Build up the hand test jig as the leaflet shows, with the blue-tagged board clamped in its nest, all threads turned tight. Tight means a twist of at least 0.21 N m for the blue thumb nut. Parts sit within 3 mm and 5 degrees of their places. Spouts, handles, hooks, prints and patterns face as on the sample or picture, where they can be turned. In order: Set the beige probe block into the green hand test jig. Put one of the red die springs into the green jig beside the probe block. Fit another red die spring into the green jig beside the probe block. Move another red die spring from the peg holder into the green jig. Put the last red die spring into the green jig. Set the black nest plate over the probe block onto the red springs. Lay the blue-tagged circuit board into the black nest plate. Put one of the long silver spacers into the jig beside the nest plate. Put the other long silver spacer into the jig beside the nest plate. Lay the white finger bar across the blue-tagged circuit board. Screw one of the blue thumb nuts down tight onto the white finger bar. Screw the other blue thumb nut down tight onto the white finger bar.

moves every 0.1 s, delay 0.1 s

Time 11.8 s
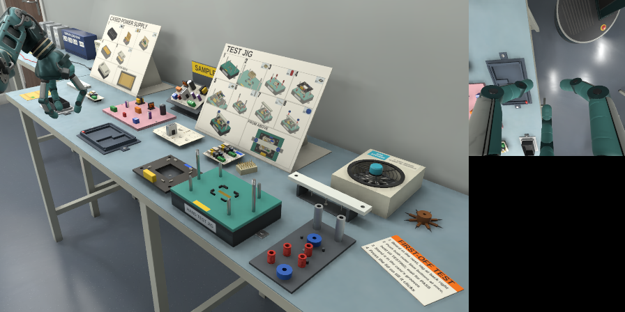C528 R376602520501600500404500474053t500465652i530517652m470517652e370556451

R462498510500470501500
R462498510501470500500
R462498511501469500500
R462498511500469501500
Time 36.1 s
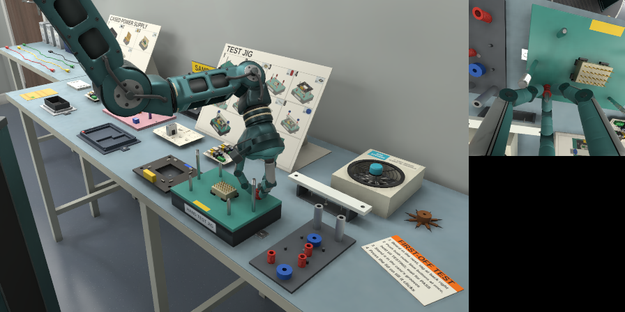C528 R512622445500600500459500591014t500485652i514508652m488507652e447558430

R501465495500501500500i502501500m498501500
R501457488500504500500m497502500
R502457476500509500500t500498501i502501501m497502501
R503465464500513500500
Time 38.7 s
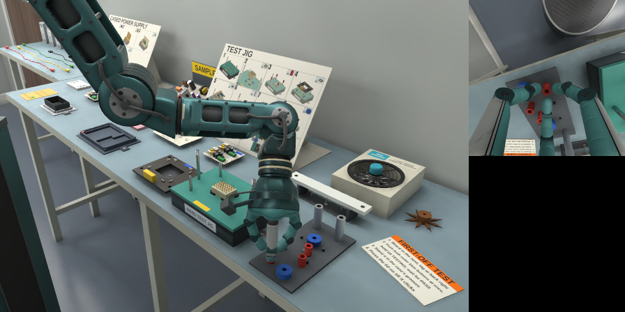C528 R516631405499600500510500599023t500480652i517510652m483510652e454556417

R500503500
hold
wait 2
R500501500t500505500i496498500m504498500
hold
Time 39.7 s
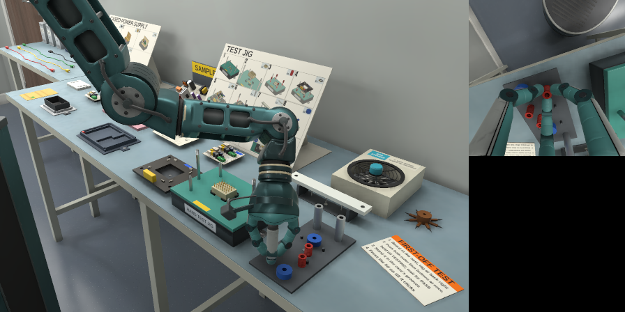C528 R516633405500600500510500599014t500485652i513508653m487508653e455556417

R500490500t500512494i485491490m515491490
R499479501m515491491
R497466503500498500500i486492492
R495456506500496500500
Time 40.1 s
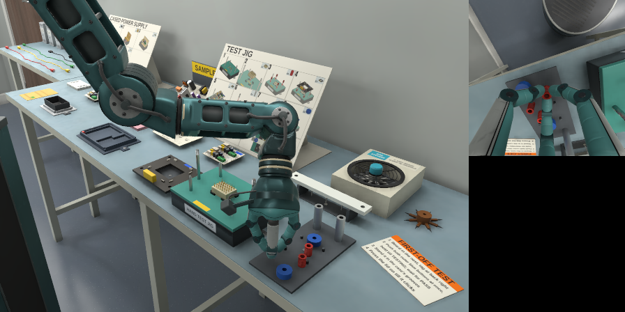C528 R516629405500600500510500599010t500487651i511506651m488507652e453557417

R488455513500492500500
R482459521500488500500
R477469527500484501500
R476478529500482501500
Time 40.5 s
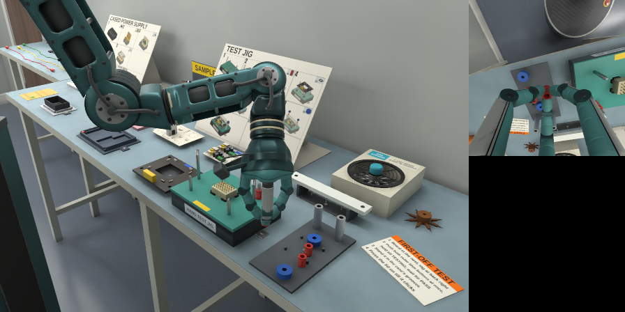C528 R511612410500600500500500600010t500487651i511506651m488507652e446560418

R475487530500481501500
R474493530500482500500
R475499529501483500500
R478505526501484500500
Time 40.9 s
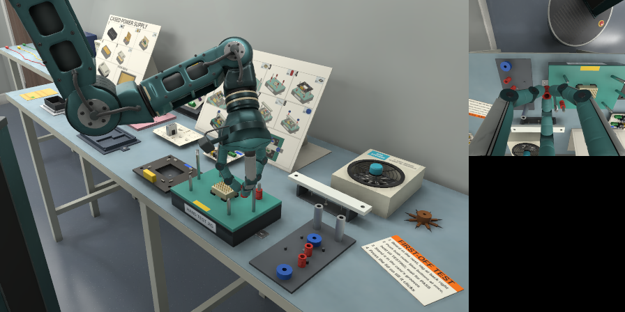C528 R501605422500600499474501597010t500487651i511506651m488507652e436562420

R485513517501489501500
R493517508500495501500
R498513503
hold
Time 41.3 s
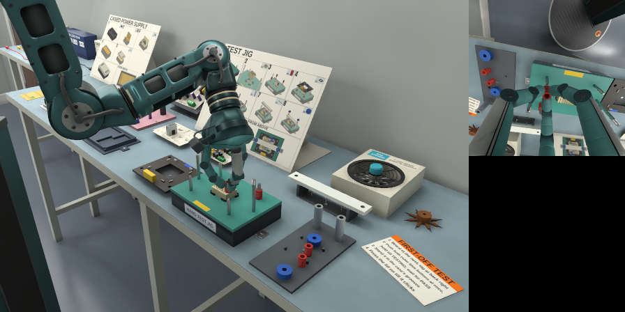C528 R495610430500600499459500591010t500487651i511506651m488507652e429564419

hold
hold
hold
hold
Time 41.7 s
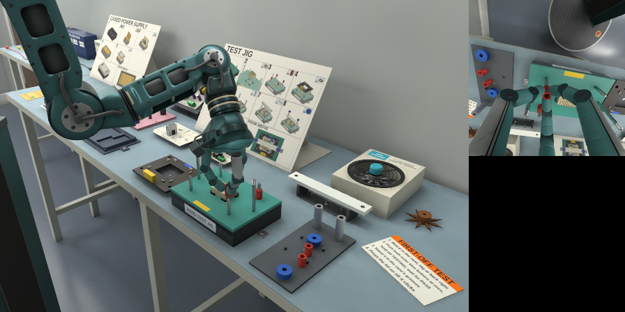C528 R495610430500600500459500591010t500487651i511506651m488507652e429564419

hold
R500502498
R500504497
R499509497
R500512499
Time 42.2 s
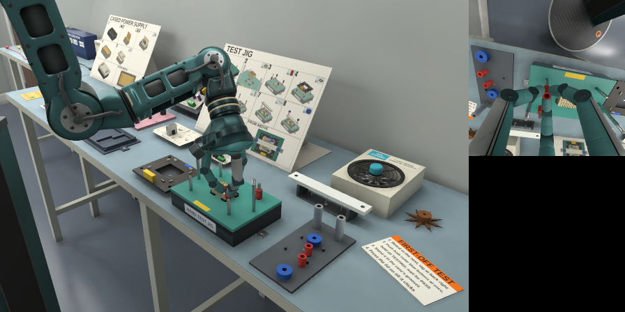C528 R495612429499600500460500591010t500487651i511506651m488507652e428564419

R500515500
R500515500
R500516500
R500515500i486493492m515490491
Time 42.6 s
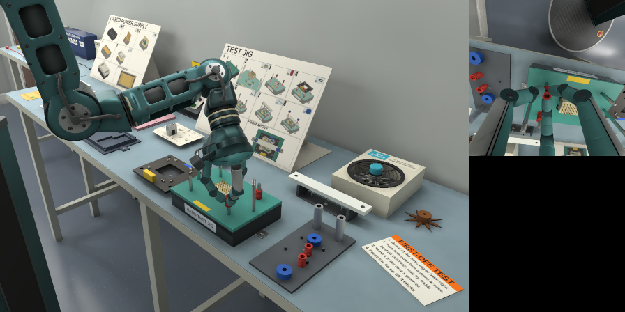C528 R495618429499600500460500591010t500487651i511506651m488507652e428564418

R500513499
R500509499
R500505500
R500502500
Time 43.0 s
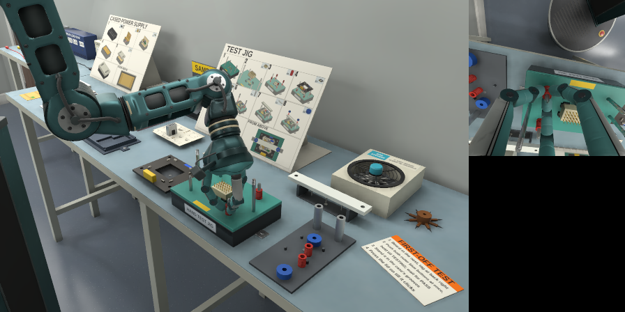C528 R495622429499600500459500591010t500487651i511506651m488507652e428564418

hold
hold
hold
R500499500t500505498i493496497m508495496
Rt500501500i499500500m501500500
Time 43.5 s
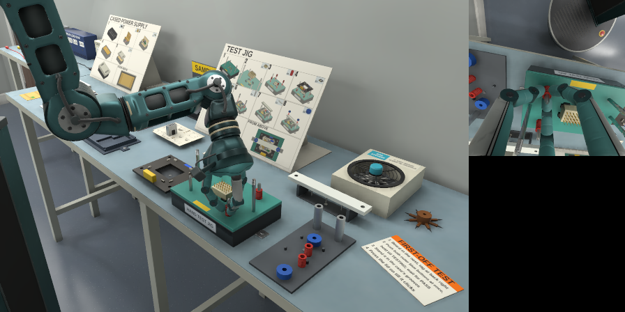C528 R495623429500600500459500591010t500487651i511506651m488507652e428564418

R500499499t500499500i501500500m499500500
R500497499t500499499i501501499m499501499
R500490500t500498499i502501499m499501499
R500479500t500497500m498501500
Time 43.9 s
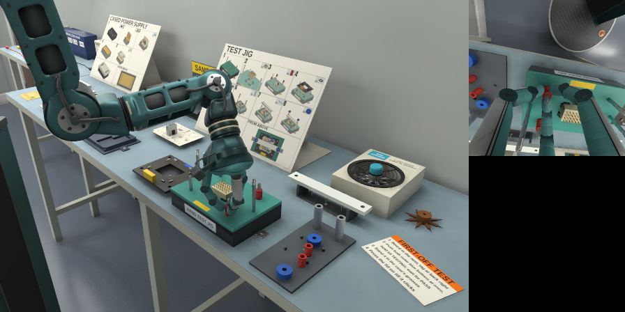C528 R495622429500600500460500591014t500486651i513507652m486508652e428564418

R502465499i502501500m498501500
R505455496500502500500t500498500i502501500
R513453490500507500500t500498501i503502501
R520459484500512500500t500498501m499501500
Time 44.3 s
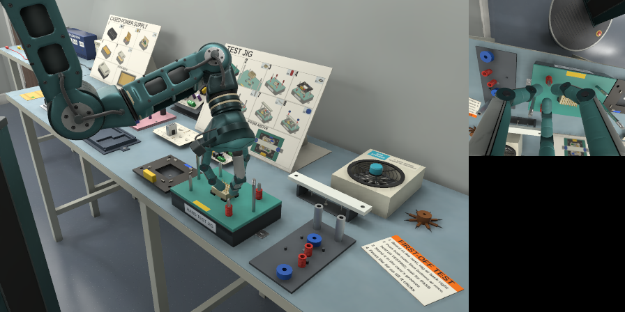C528 R496607428500600500461500592019t500483651i515509651m484509652e429564419

R528475479500515500500t500498501
R532493476500517501500
R534506475500519501500t500499500
R534511475500519500500t500499500
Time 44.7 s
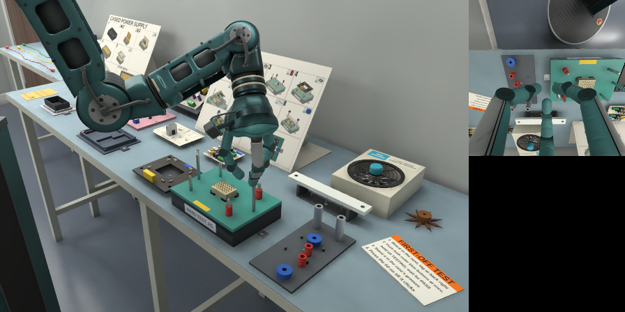C528 R507599419499600500482500598023t500481652i517510652m483510652e442561421

R533514475499519499500
R533515474499519499500
R533514475499518500500
R532513477500517500500
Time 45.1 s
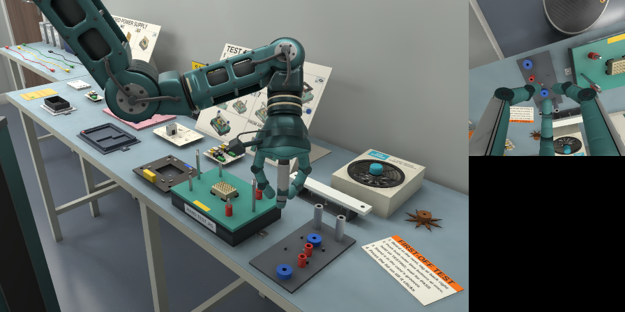C528 R521604409500600500509500600023t500480652i517510652m483510652e456555419

R525511482500514499500
R516508487500510499500
R507504493
hold
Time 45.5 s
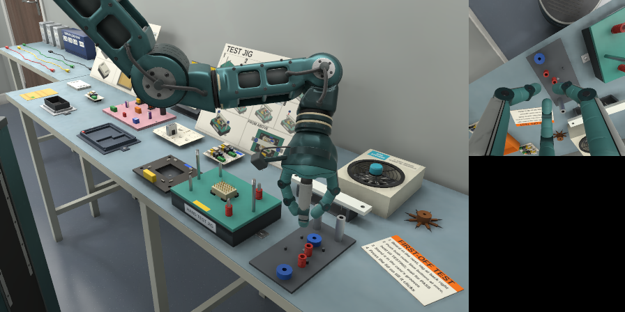C528 R530608402500600500527500596023t500480652i517510652m483510652e468548416

hold
hold
hold
R501505500e501504500
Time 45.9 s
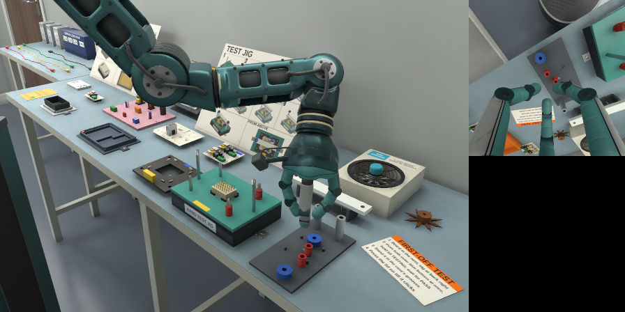C528 R530608402500600500527500596023t500480652i517510652m483510652e469548416

R500513500e501512500
R500521500e501519500
R500526500e501521500
R501525500e501521500
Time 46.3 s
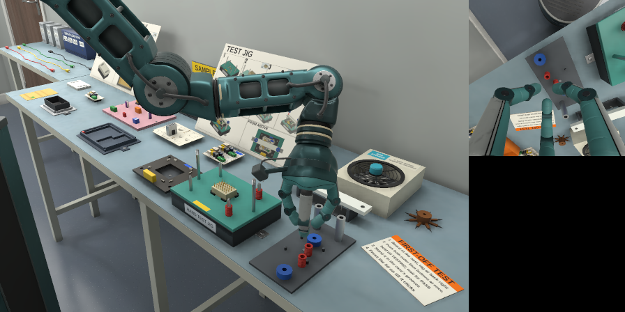C528 R530615402500600500527500596023t500480652i517510652m483510652e469552416

R500523500e501521500
R500520500e500521500
R499517500e500521500
R500511500e500519500
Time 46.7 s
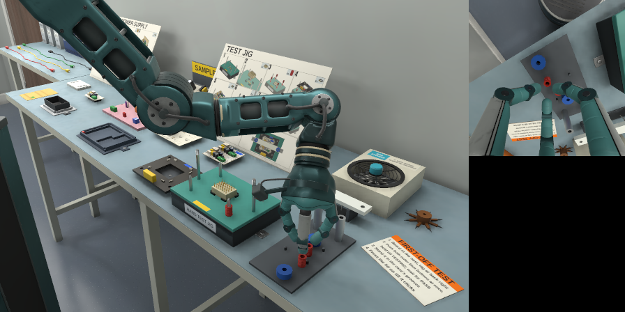C528 R530624402500600500527500596023t500480652i517510652m483510652e469560416

hold
hold
hold
hold
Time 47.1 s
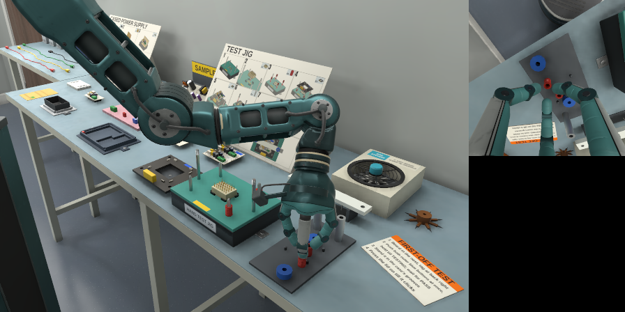C528 R531626402500600500527500596023t500480652i517510652m483510652e469565416

hold
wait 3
R499507500
R499513500500501500500
R499516500
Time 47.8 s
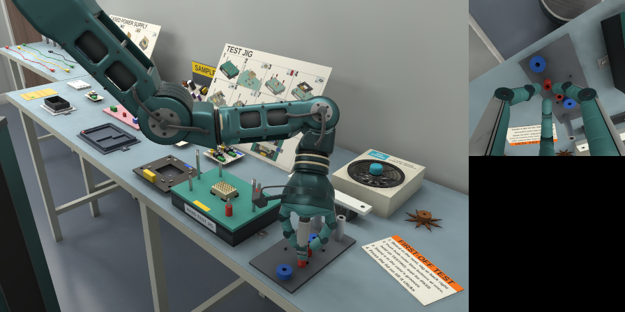C528 R530628402500600500527500596023t500480652i517510652m483510652e469565416

R499514500
R499510500
hold
hold
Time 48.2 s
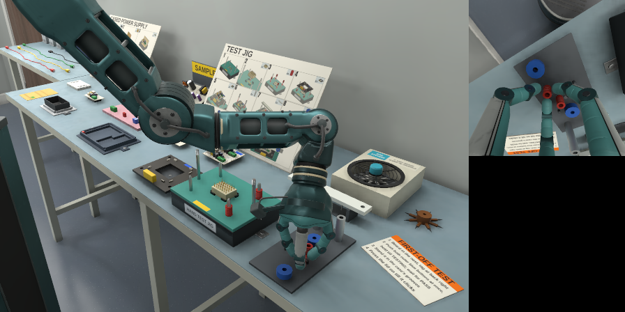C528 R530633402500600500528500596023t500480652i517510652m483510652e470565416

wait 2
Rt500505500i496498500m503498500
R500501500
Rt500505500i496498500
Rt500503500i497498500m503498500
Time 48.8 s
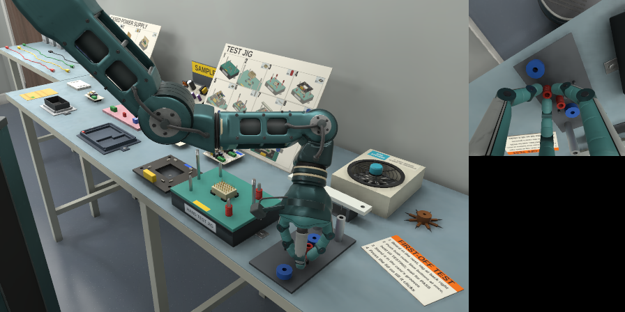C528 R530633402500600500528500596017t500484652i514508652m485509652e470565416

Rt500502499i497498499m503498499
R500498500t500506497i492495496m508495496
R500489500t500510494i486492491m513492492
R500477501t500511494i485491490m515492491
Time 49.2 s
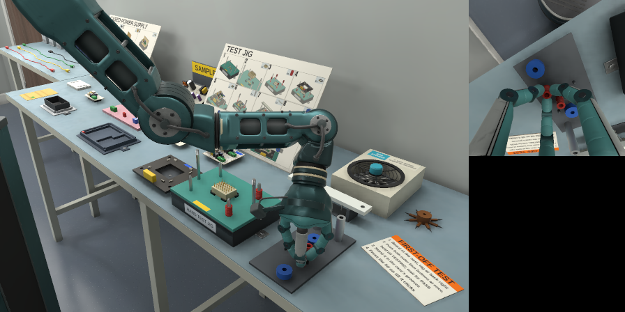C528 R530632402500600500528500596012t500486652i512507652m487507652e470565416

R501462502499498500500
R502450504499495498500i487492492m513492492
R505444508498490496500
R505444515497484494500
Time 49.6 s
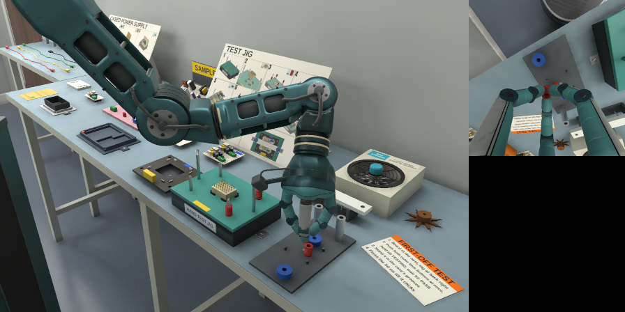C528 R531616403502600499523500597010t500487651i511506651m488507651e468566417

R497453527497477495500
R486466539497472497500
R474484549497471500500
R466498554499472502500
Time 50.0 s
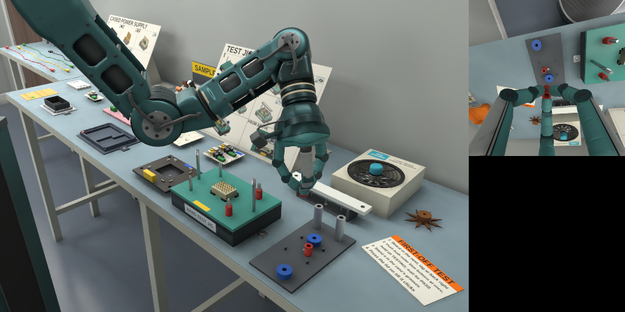C528 R528598415509600497491504599010t500487651i511506651m488507651e464568422

R461507555500472504500
R459510554500473505500
R458511553500473505500
R458510552501474505500
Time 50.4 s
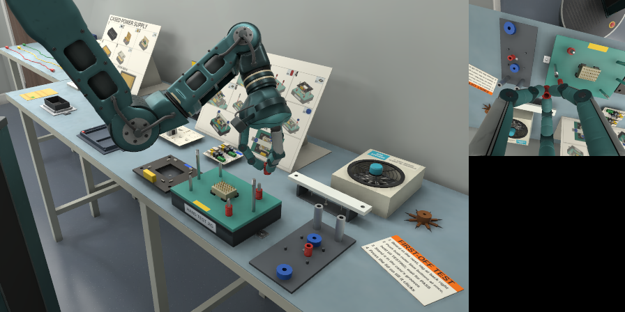C528 R512601437505600498454504589010t500487651i511506651m488507651e450574428

R461509551501473505500
R464509550500472504500
R468510549500471502500
R473511545501473501500
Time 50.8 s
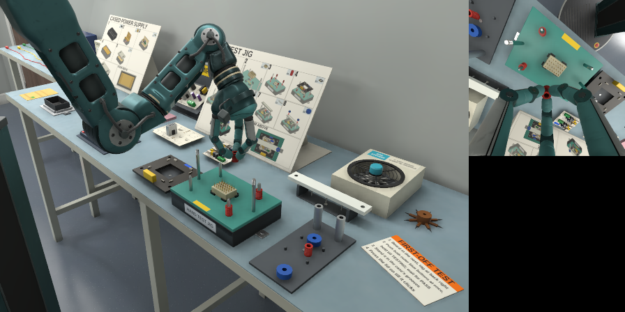C528 R497605458500600499423501564010t500487651i511506651m488507651e440577431

R481514532501481500500
R489515517501490500500
R496510506i488492493m512491493
R499504501501499501500i488492493m512491493
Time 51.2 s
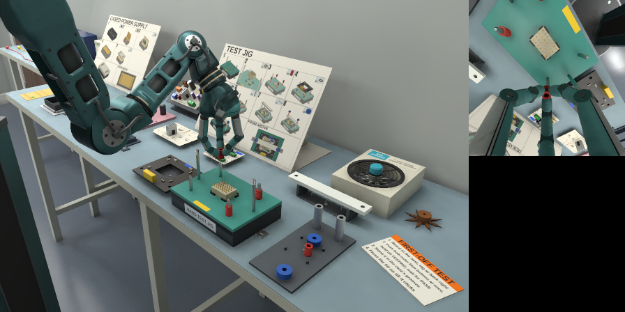C528 R489610470500600499410500544010t500487651i511506651m488507651e434578432

R501500500i488492493m512491493
Ri488491492m512491492
Ri488491492m512491492
Ri488491492m512491492
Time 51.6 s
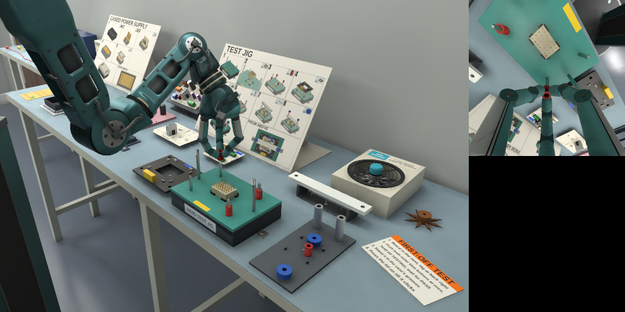C528 R490611470499600500410500544010t500487651i511506651m488507651e434578432

Ri488491493m512491493
Ri488491493m512491493
Ri488491493m512491493
Ri488491492m512491492
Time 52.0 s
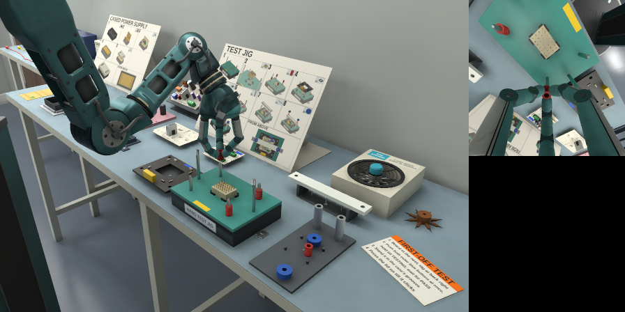C528 R490610470499600500410500544010t500487651i511506651m488507651e434578432

Ri488491492m512491492
R499502499i488491492m512491492
R499504498i488491492m512491492
R499509499i488491493m512491493
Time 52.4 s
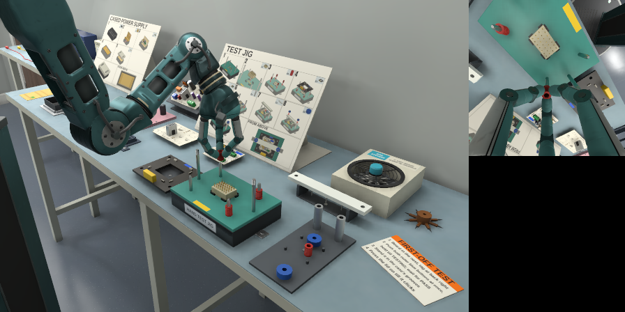C528 R489611469499600500410500544010t500487651i511506651m488507651e434579432

R499512500i488491493m512491493
R499515500i488491493m512491493
R500516500i488491492m512491493
R500516499i488491492m512491493
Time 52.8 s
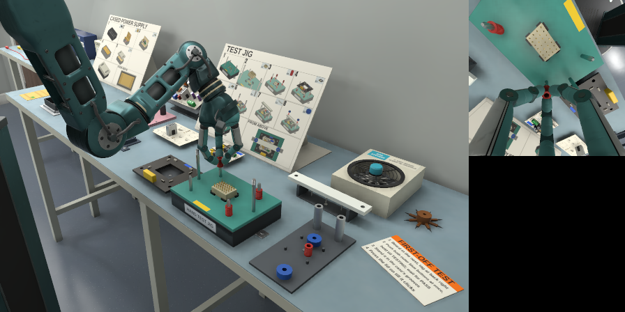C528 R489616469499600500410499544010t500487651i511506651m488507651e433579430

R500515499i488490492m512490492
R500512500i488491492m512490492
R500509500i488490492m512490492
R500505500i488490492m512490492
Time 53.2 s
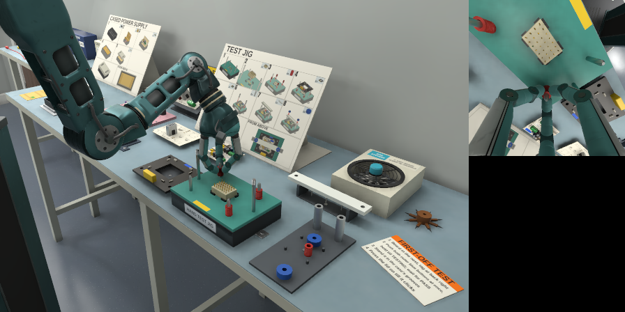C528 R489622469499600500410499544010t500487651i511506651m488507651e431579429

Ri488490492m512490492
R500500500i488490492m512490492
Ri488490492m512490492
Ri488490492m512490492
Ri488490492m512490492
Ri488490492m512490492
Ri489490492m512490492
Rt500508496i491492494m509492494
Rt500503499i497497498m503497498
R500499500t500499500i501500500m499500500
Rt500499500
